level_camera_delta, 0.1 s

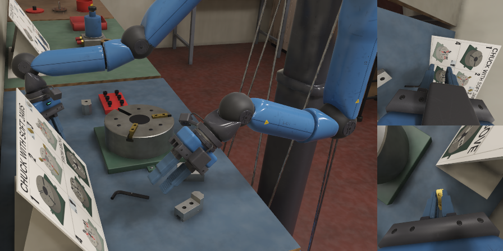R -347 621 993, 36 91 -19, -43 -2 -90, 14. L -28 516 673, -69 65 -33, -63 -76 -18, 30. Base. Camera 685, 3 49 87, 100 -6 0

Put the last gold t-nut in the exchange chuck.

R512480510495472514486 L501500500 B500500500
